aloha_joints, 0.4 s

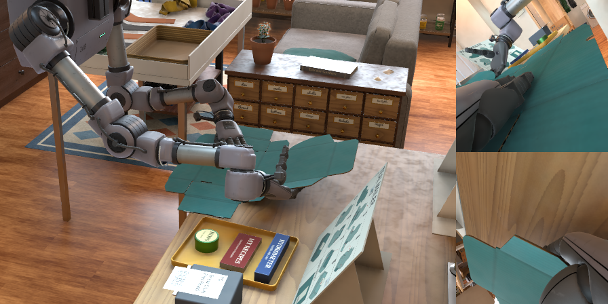R joints 42 7 54 73 -74 82, 694 -118 933, 19 95 26, 37 18 -91, 96, tips 15 -12 123, 26 106 124, 5 106 125, -16 106 122, -40 104 102. L joints -1 0 107 52 -76 -60, 450 103 787, 17 -34 -92, -44 81 -38, 32, tips 56 -104 74, 31 -146 94, 5 -157 98, -20 -148 94, -44 -123 84. Torso joints 440. Base. Camera 934 -1672 1781, -23 86 -46, 96 27 2
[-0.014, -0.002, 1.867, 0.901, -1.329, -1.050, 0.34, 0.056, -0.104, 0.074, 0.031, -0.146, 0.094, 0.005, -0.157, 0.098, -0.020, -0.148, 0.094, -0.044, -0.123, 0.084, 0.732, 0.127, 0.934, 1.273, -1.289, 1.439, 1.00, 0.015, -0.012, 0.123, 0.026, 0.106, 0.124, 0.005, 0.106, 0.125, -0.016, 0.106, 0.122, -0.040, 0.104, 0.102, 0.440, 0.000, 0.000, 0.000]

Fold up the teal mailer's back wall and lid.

[-0.007, -0.016, 1.853, 0.857, -1.357, -1.037, 0.17, 0.057, -0.104, 0.075, 0.030, -0.141, 0.099, 0.005, -0.149, 0.106, -0.019, -0.142, 0.100, -0.044, -0.122, 0.083, 0.699, 0.168, 0.930, 1.445, -1.315, 1.224, 1.00, 0.015, -0.012, 0.123, 0.026, 0.105, 0.124, 0.005, 0.106, 0.125, -0.016, 0.106, 0.122, -0.039, 0.100, 0.105, 0.440, 0.000, 0.000, 0.000]
